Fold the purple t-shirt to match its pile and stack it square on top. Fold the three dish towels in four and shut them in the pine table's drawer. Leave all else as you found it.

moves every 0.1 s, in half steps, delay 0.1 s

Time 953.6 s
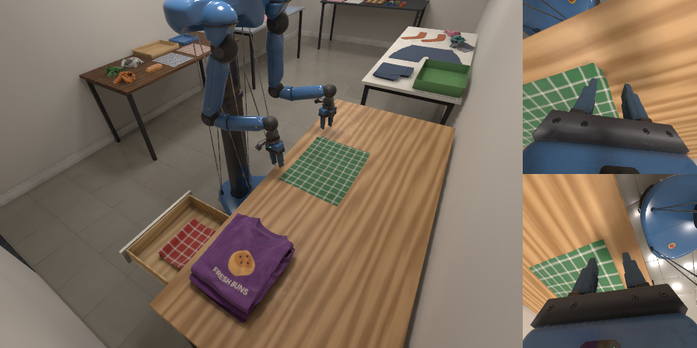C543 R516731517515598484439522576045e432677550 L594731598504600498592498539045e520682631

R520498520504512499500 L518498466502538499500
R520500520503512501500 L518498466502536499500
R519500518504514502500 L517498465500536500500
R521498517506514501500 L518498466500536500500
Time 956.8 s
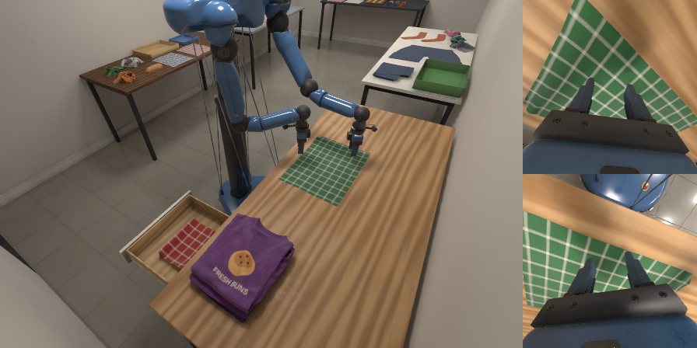C543 R548731546500600500508500600054e468682542 L618731538500600501492501400054e560663592

L500500500 B500501499
B500506492
B501516479
B502528464
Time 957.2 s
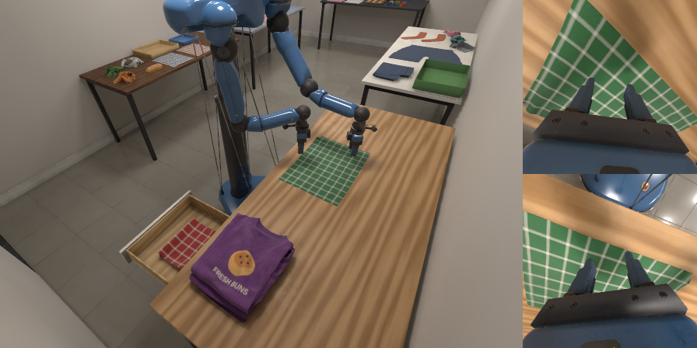C543 R548731546500600500508500600054e468682543 L617732537500600501491501400054e561663592

B504538452
B505546442
B506552435
B506554430
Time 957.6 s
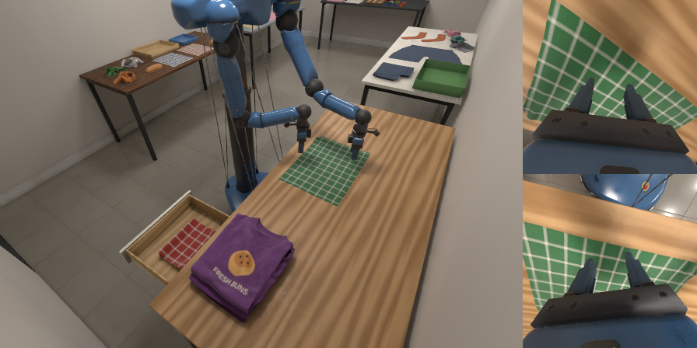C543 R550731548501600500522500597054e471682556 L617731529500600501477501403054e569663592

B507553430
B507551434
B506546440
B504538449
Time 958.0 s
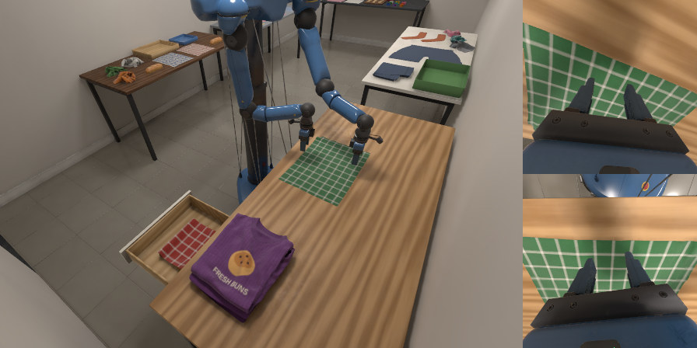C543 R554731551500600500543500590054e479682575 L617731518500600501457501410054e583663589

B502529461
B501519475
B501508489
hold
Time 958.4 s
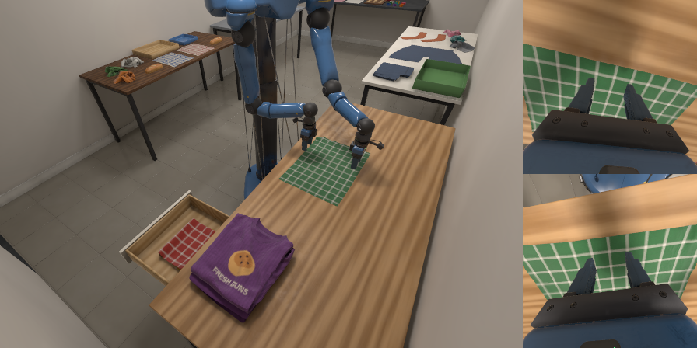C543 R558731552500600500554500584054e485682586 L615732511500600501446500416054e590663586

hold
hold
hold
hold
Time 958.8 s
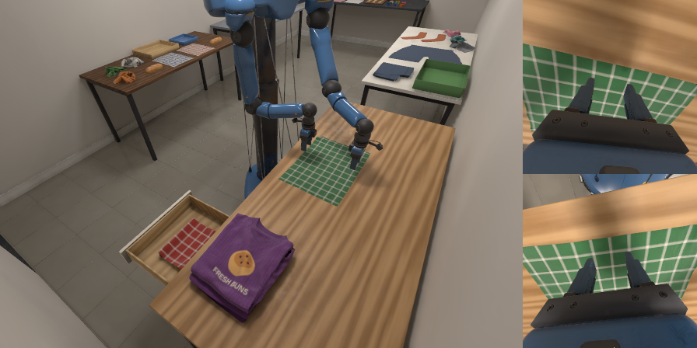C543 R556731551501600500554500584054e485682585 L614732510500600501446501416054e590663586

hold
hold
hold
hold
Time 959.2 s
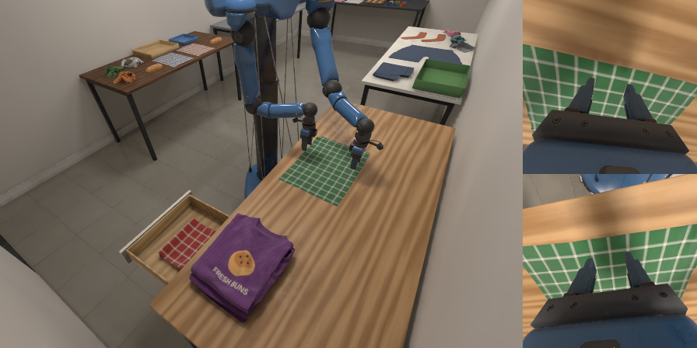C543 R557731552500600500554500584054e485682585 L615732511500600501446501416054e590663586

R498510499500502500500 L496510495500502500500
R497524496500506500500 L494522494500504500500
R496536495500508500500 L493532492500508500500
R497544496500508500500 L493540492498510499500
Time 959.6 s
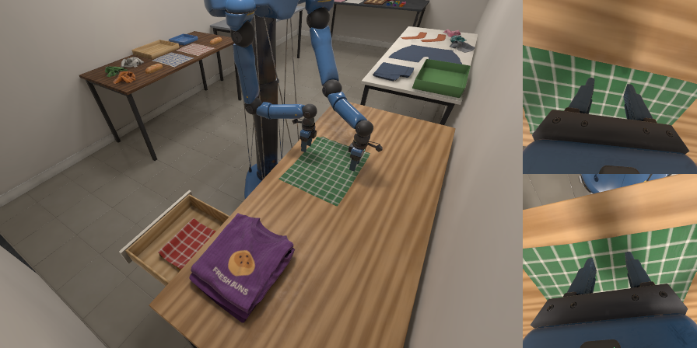C543 R556735551500600500556500583054e484682586 L613735510500600501444501417054e590661584

R499548497500506500500 L496546495
R498546499 L499546497
R500536500 L501534498
R500524500 L502524501
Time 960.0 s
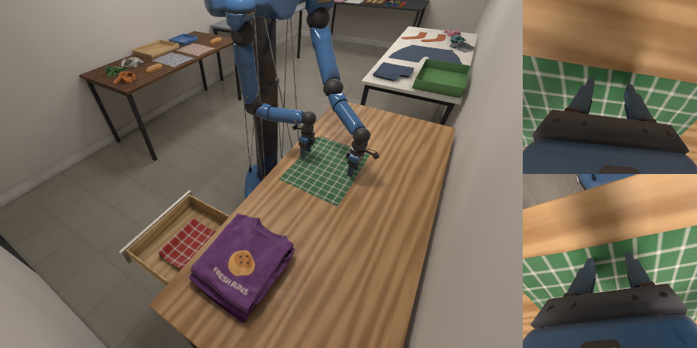C543 R556744550500600500559500581054e484682586 L613744509500600500441501419054e590658581

R499510502 L502512501
R499502502
hold
hold
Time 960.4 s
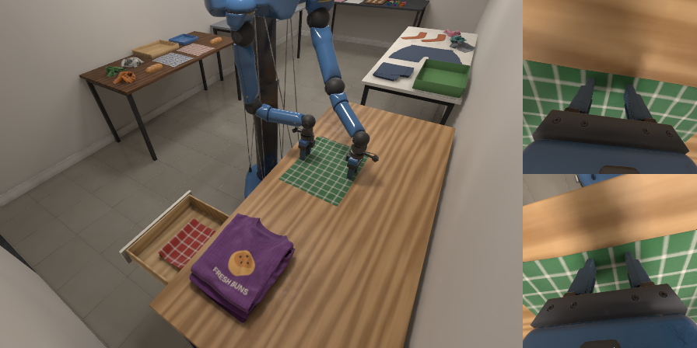C543 R556747550500600500559500581054e484682586 L613747509501600500441500419054e591656579

R500500500
R500502500 L500502500
R500504500 L500506500
R500504500 L500508500
R500504500 L498506499
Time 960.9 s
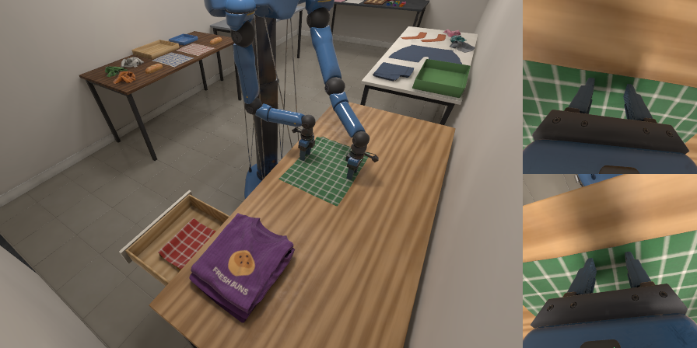C543 R556748550500600500559500581054e484682586 L613748509501600500441500419054e591656578

R500506500 L499508502500502500497
R500508500500500500492 L499506502502502501491
L499506502502500501500
R500506500
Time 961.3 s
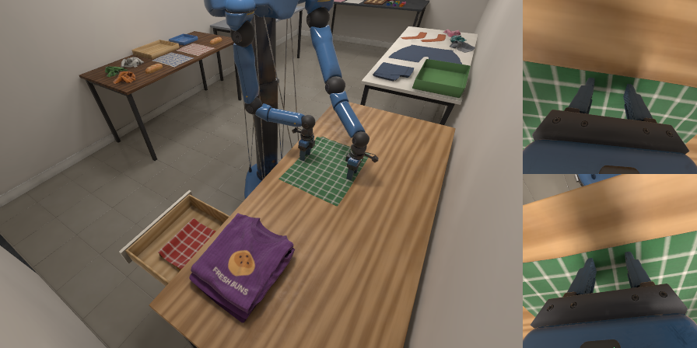C543 R556748550500600500559500581054e485682585 L613748509501600500440500420054e592654577

hold
hold
hold
R500504500500500500495 L501508503500500500495
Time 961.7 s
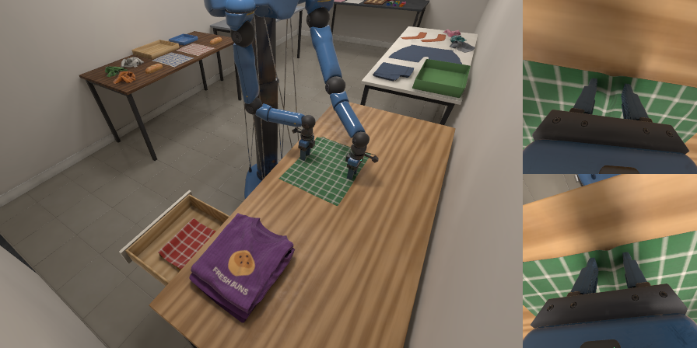C543 R556748550500600500559500581046e485682585 L613748509501600500440500420046e592655577

hold
R500506500500500500493 L500506504502500501494
hold
hold
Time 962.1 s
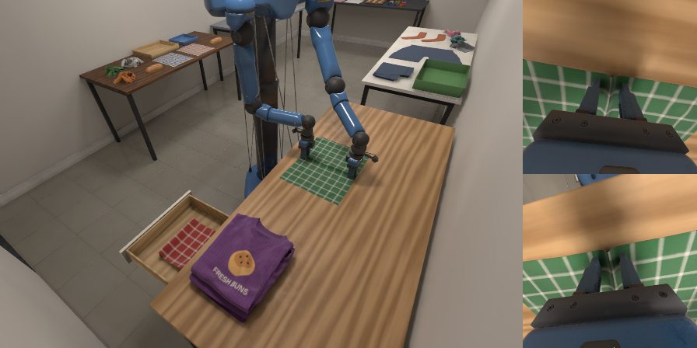C543 R556748551500600500559500581035e485682585 L613748509501600500440500420035e592655577

hold
R498506499500500500494 L499506502500500500493
hold
R500504500
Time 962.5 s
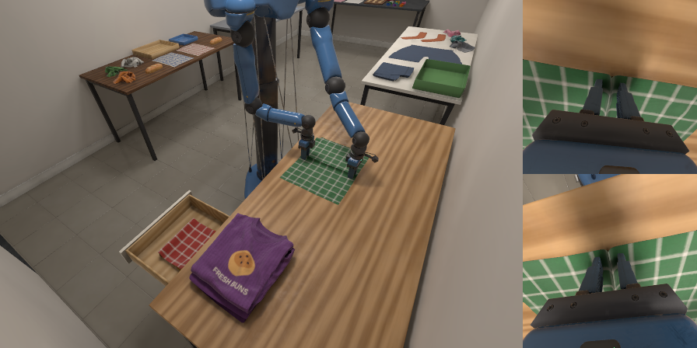C543 R556748551500600500559500581029e485682585 L613748509501600499440500420028e591655578

L499508502
R500506500500500500493 L499508502502500501494
L500506504
L500506504
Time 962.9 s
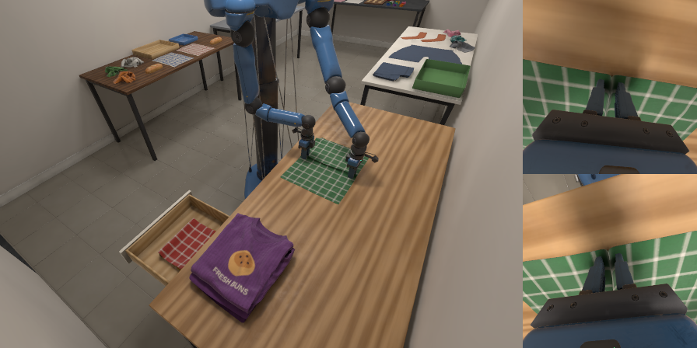C543 R556748551500600500559500581022e485682585 L613748509501600500440500420023e592654577

hold
R498506499500500500495 L499506502500500500494
hold
R498506499500500500493 L500508504502500501494
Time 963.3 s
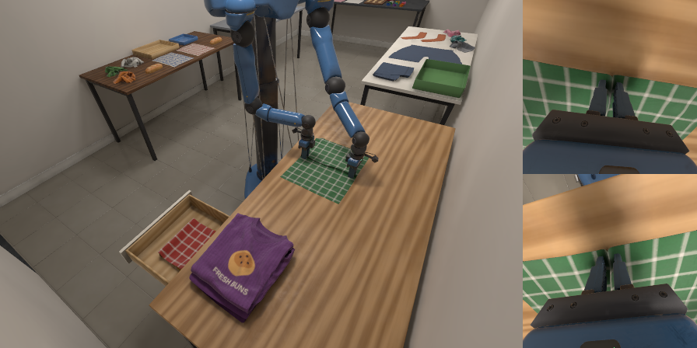C543 R556748551500600500559500581017e485682585 L613748509501600499440500420017e591655578

hold
R500506500500500500496 L499506502502500501495
hold
L501508503500500500495
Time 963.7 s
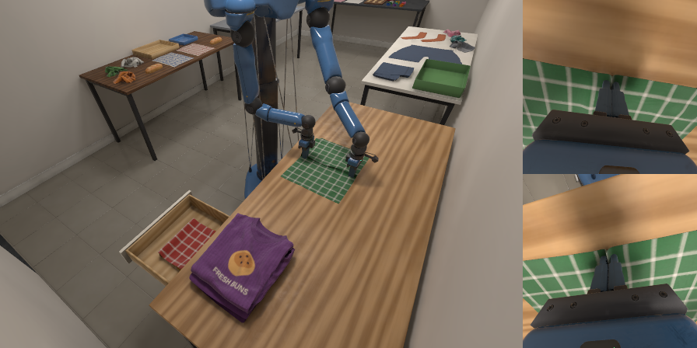C543 R556748551500600500559500581006e485682585 L613748509500600500440500420004e592654577

hold
hold
R498504499500500500495
hold
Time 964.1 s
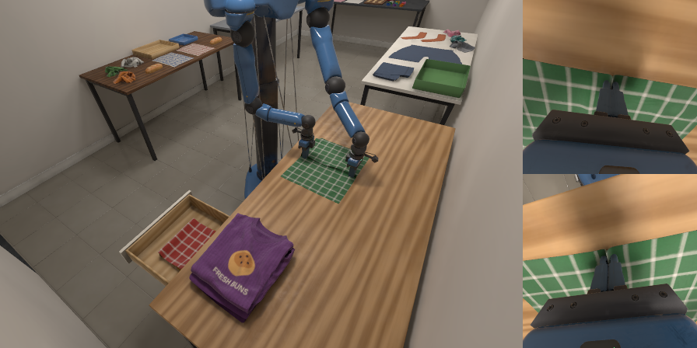C543 R556748551500600500559500581003e485682585 L613748508501600499440500420003e592655577

R500506500
L500506504
hold
L500508504
hold
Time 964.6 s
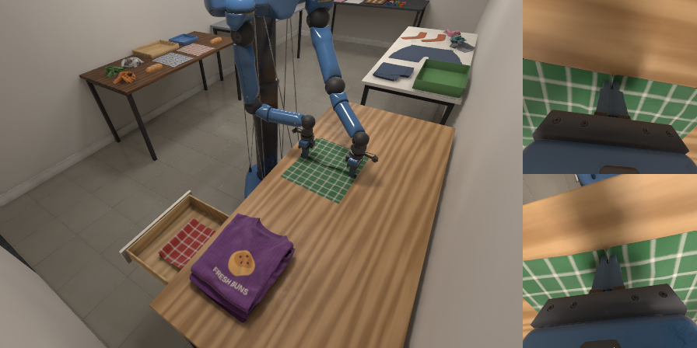C543 R556748551500600500559500581002e485682585 L613748509501600499440500420003e591655578

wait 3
R497490496 L499492502502498501500
R497472494500498500500 L498474499502496501500
R494452490498496499500 L495454493502496501500
R490440488499494497500 L491442491502494501500
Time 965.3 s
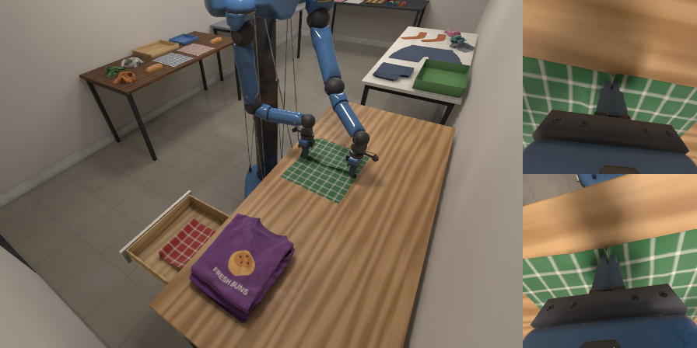C543 R556745550500600500559500581002e484682586 L613746508500600500442500419003e591657580

R488440484499494497500 L489436487500494500500
R485442481498496499500 L488440484499494502500
R484444478494498499500 L486444479496496503500
R485446474489498499500 L485446474494498503500
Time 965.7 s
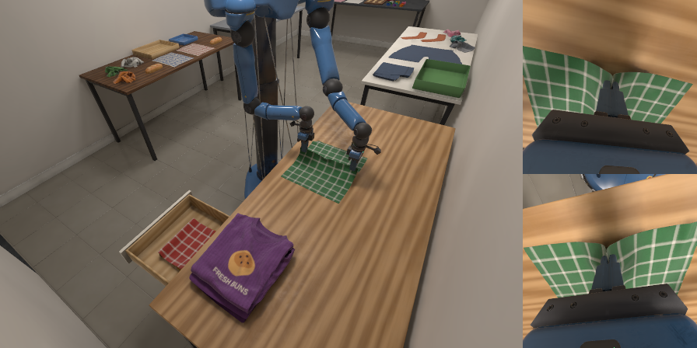C543 R553732546503600499556500583002e483682586 L610732506500600500445500416003e589659581

R480448469488498498500 L482448470492500502500
R478448465488500498500 L479446466490500502500
R475448462487500500500 L476448464489500503500
R473450461485500499500 L473450461489500503500
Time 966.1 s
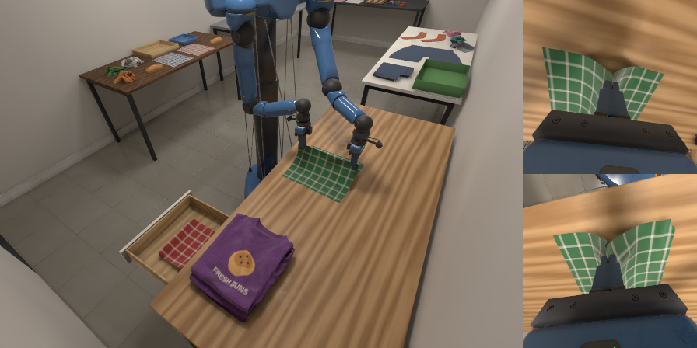C543 R548719538504599489555507583002e481682587 L606719498498600493446493416003e587658579

R473454461485500499500 L474452459489500503500
R474456459487500500500 L474456459489500503500
R472456458487500500500 L472456458487500502500
R471458457487502500500 L473456456487500502500
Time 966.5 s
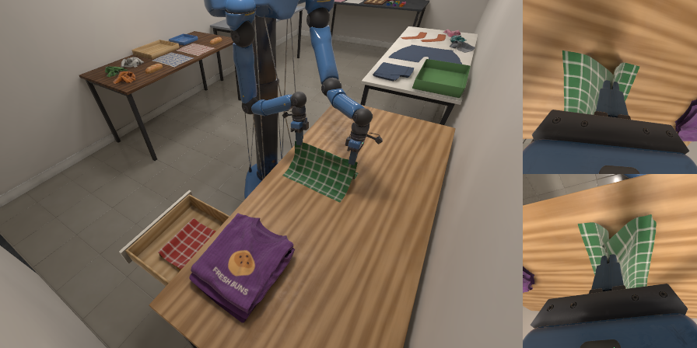C543 R542708529506597478555515582002e481682587 L600708489495599485446485417003e586654576

R471460457487502502500 L473460456487500502500
R470460455487500502500 L470460455487500502500
R469462452487500502500 L468462454487500502500
R467464451486502501500 L469462452487498500500
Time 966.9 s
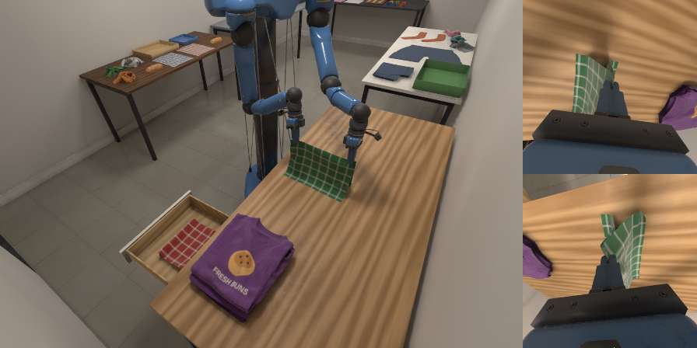C543 R537700521505595470555522580002e481682585 L594700480494597477446477419003e584651572

R467466451486502501500 L469468452487498500500
R468470449487500502500 L467470451486500501500
R466474448486500506500 L467474451485500503500
R468478449486502509500 L469478452485500503500
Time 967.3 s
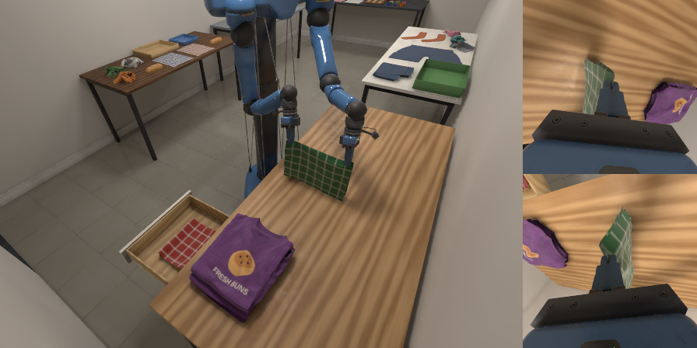C543 R529693509504592461555530578002e483682583 L587693469494594467447469421003e581646567

R474484459489502508500 L476484460487500502500
R481490472491502504500 L483490473490500502500
R490494485 L490494485
L496498498497500501500
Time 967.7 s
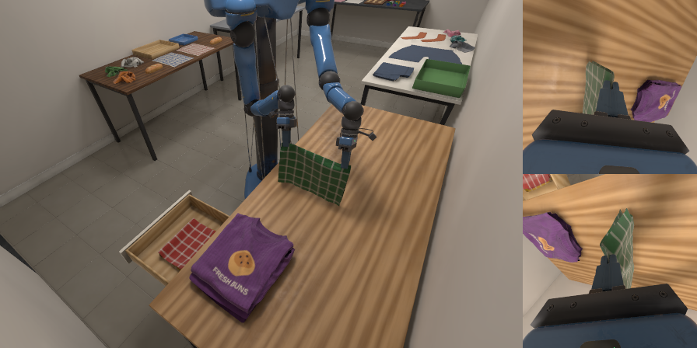C543 R523689500499588453555540574002e484682580 L582689460492591458448461424003e579642564

hold
hold
hold
hold
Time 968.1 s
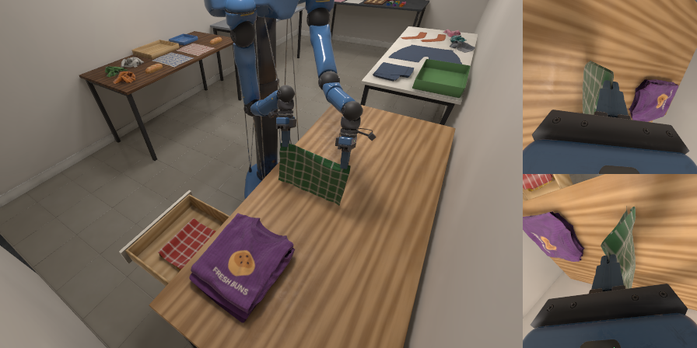C543 R523689500499588453555540573002e484681580 L581689460492590457448460425003e579642564

L501500498
L503500499
L502500501
hold
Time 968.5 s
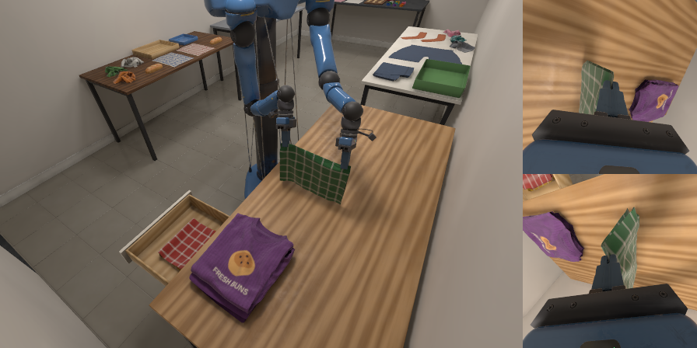C543 R523689500499588453555540574002e484681580 L581689459492590457448460425003e579641564

hold
hold
hold
hold
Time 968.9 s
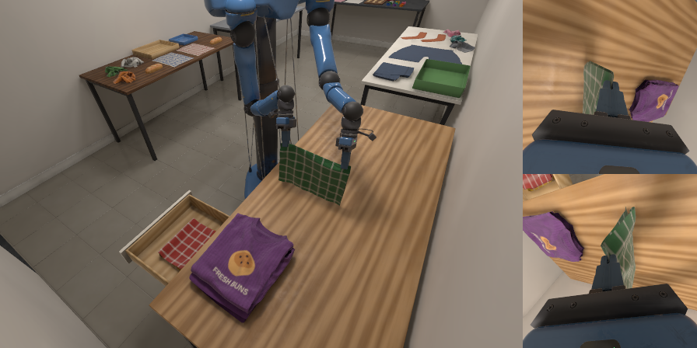C543 R523689500499588453555540574002e484681580 L581690460492590457448460425003e579642564

hold
hold
hold
hold
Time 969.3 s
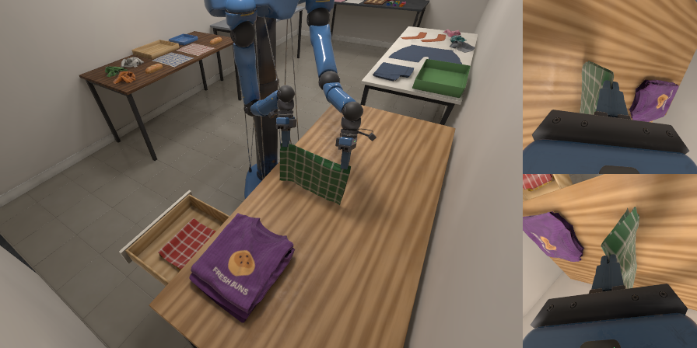C543 R523689500499588453555540574002e484681580 L581690460492590457448460425003e579642564

hold
hold
hold
hold
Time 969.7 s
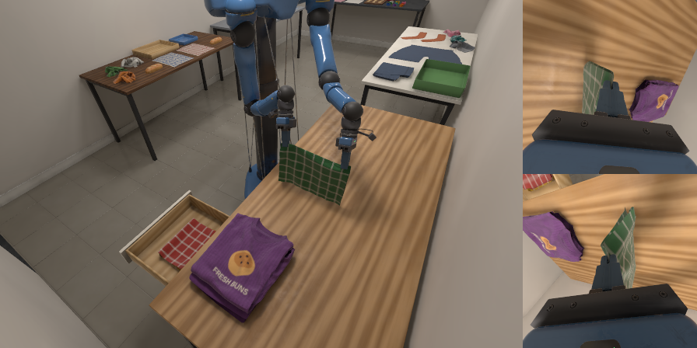C543 R523689500499588453555540574002e484681580 L581690460492590457448460425003e579642564

hold
hold
hold
hold
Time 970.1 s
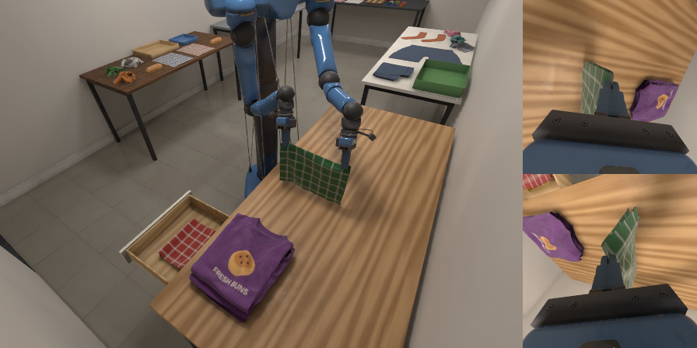C543 R523689500499588453555540574002e484681580 L581690460492590457448460425003e579642564

hold
hold
hold
hold
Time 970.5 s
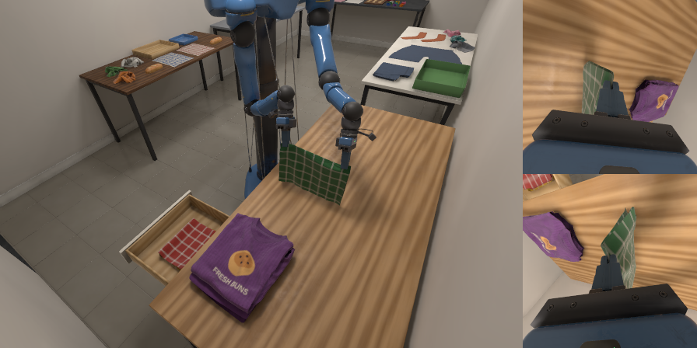C543 R523689500499588453555540574002e484681580 L581690460492590457448460425003e579642564

hold
hold
hold
hold
R501516503501500503500 L501514503502502501500
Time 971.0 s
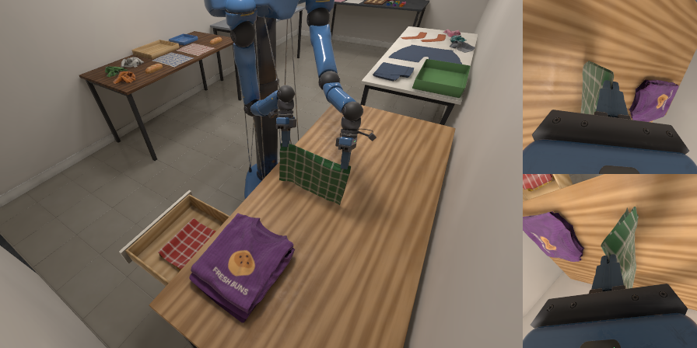C543 R523689500499588453555540574002e484681580 L581690460492590457448460425003e579642564

R503532506503500506500 L501528507503502504500
R509536516505500507500 L507532517502502505500
R516534529505502507500 L515532528502502505500
R526528541505502507500 L526526541502502505500
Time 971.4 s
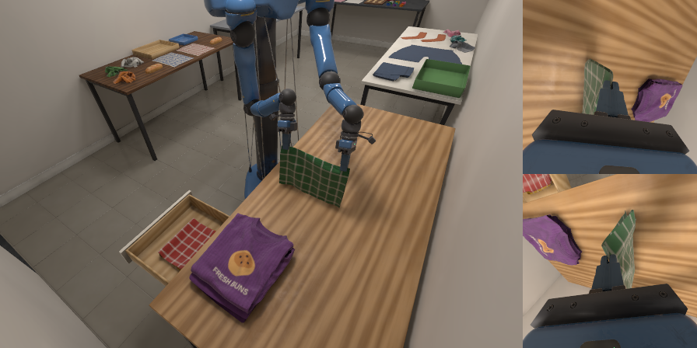C543 R524695501495589455553540574002e483682582 L582695461489591459448460425003e580643565

R530522550503500506500 L534522552503502504500
R532524551503500506500 L534524552503500504500
R529528547504502505500 L531528548503500504500
R528530545504502505500 L528530545503502504500
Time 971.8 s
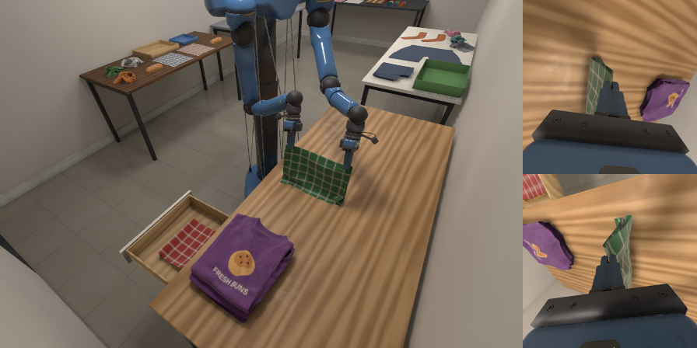C543 R530701511490590458552541575002e483682584 L589700472486591461448459425003e584653573

R528532542503500504500 L528532542503502504500
R526534541503500504500 L528534542503500504500
R526534541504502505500 L528534542503500504500
R526534541 L528536542503502504500
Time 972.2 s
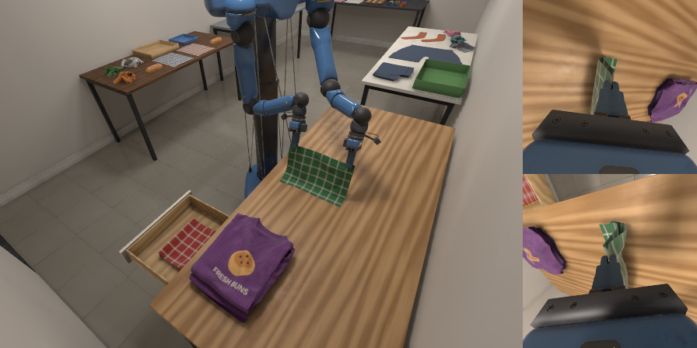C543 R536708521487591460551541576002e482682586 L595708481483591462449459424003e586659581

R527536539503500504500 L526538541
R523540537503500504500 L523540537501500503500
R522542535501502503500 L522542535502500505500
R522544535501502503500 L524542536502500505500
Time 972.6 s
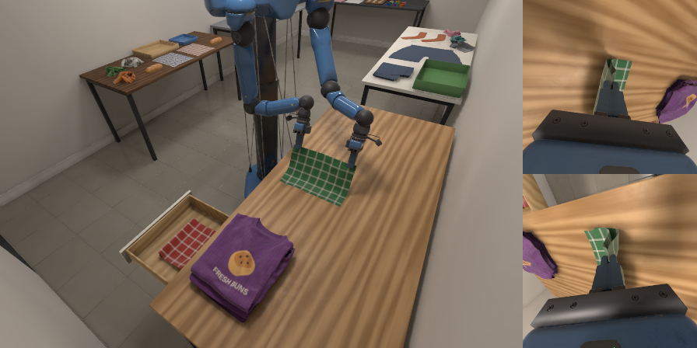C543 R542716530483591462550541576002e483682586 L601716490481591464449459424003e588664588

R522544535503500504500 L523542537
R521542536502500505500 L523544537501500503500
R521542536 L522544535
R522544535501500503500 L522544535499502502500
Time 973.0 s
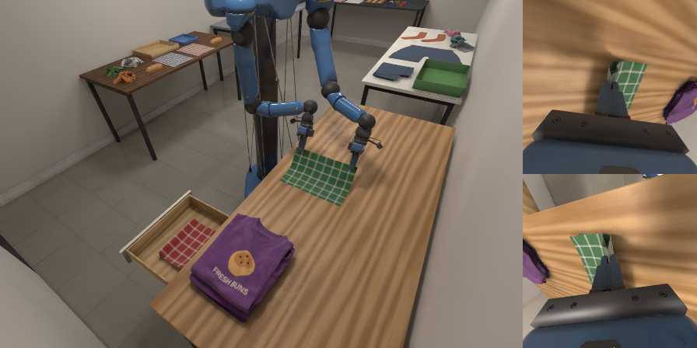C543 R547726537480591463550542576002e484682586 L606726498478591465450458424003e590668593

R522544532501500503500 L521544534
R521544534501500503500 L522544535499500502500
R522544535501500503500 L522544535
R522542535501500503500 L524542535497500501500
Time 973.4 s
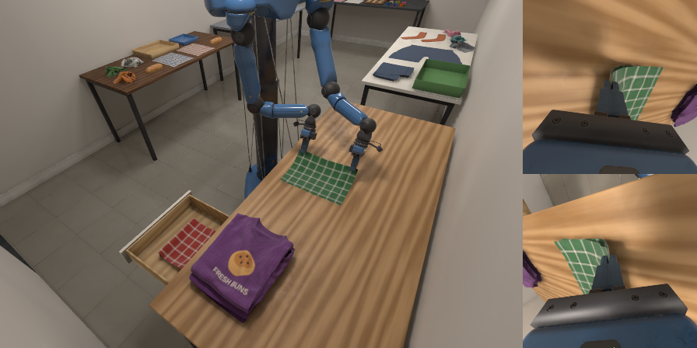C543 R552736545477590463549544576002e488681586 L611736506476590464450457424003e592670598

R522538535499500502500 L523538537497500501500
R518528530 L518528530497498501500
R512516520 L514518521497498501500
R504508509500500500500 L505510512
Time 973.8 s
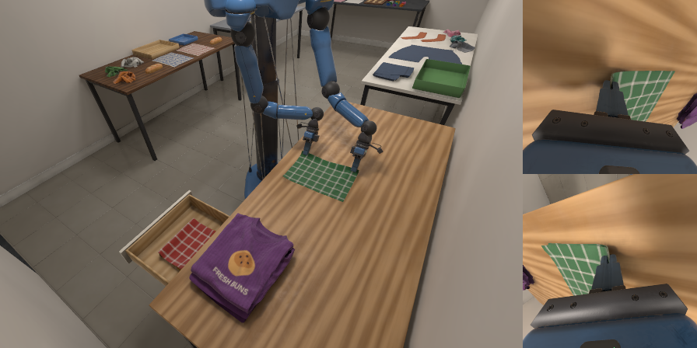C543 R557745552476589462548545575002e493681587 L616744513476589463451455425003e593672603

hold
hold
hold
hold
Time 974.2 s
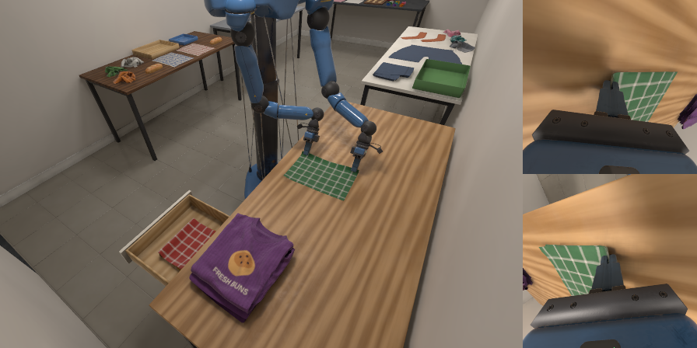C543 R557746553476589462548545575002e494681587 L616746515476589462451455425003e593672604

hold
R502500501503500499510 L502498501503500499510
R504500502506500497516 L504498502506502497516
R504498502510502494500 L503500504510502494500
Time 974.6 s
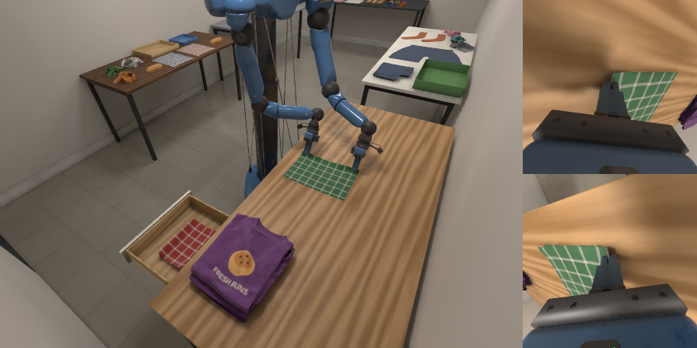C543 R558746553476590464549543576002e494681587 L617746515476590464451456425003e593672604

R503500504513502493521 L502500505514500491521
R503502506514500491500 L503500506514500491500
R503500506512498490503 L503500506514500491506
R503500506512500490500 L505502507514500491500
